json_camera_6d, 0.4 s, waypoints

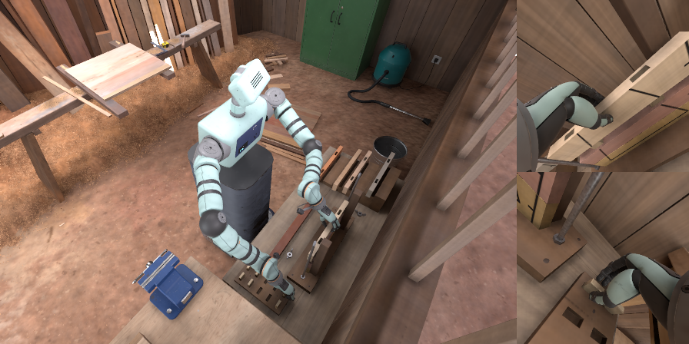R 114 505 1188, 0 63 77, 80 46 -38, 21, tips 13 22 104, 17 56 105, 3 57 105. L 295 234 1210, 11 70 71, -84 -32 44, 17, tips 12 -33 104, 18 -62 105, 4 -64 105. Base. Camera 1286, 0 -64 -77
{"right": {"position": [0.114, 0.505, 1.188], "rotation": [0.598, -0.619, 0.509, 0.802, 0.465, -0.376], "gripper": 0.021, "thumb": [0.013, 0.022, 0.104], "index": [0.017, 0.056, 0.105], "middle": [0.003, 0.057, 0.105]}, "left": {"position": [0.295, 0.234, 1.210], "rotation": [-0.536, 0.640, -0.551, -0.837, -0.318, 0.445], "gripper": 0.017, "thumb": [0.012, -0.033, 0.104], "index": [0.018, -0.062, 0.105], "middle": [0.004, -0.064, 0.105]}, "base": [0.000, 0.000, 0.000]}

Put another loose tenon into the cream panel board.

{"right": {"position": [0.115, 0.508, 1.192], "rotation": [0.599, -0.618, 0.510, 0.801, 0.463, -0.379], "gripper": 0.022, "thumb": [0.013, 0.022, 0.104], "index": [0.017, 0.056, 0.105], "middle": [0.003, 0.057, 0.105]}, "left": {"position": [0.296, 0.237, 1.213], "rotation": [-0.535, 0.639, -0.552, -0.837, -0.316, 0.446], "gripper": 0.003, "thumb": [0.013, -0.049, 0.098], "index": [0.017, -0.055, 0.104], "middle": [0.004, -0.056, 0.103]}, "base": [0.000, 0.000, 0.000]}
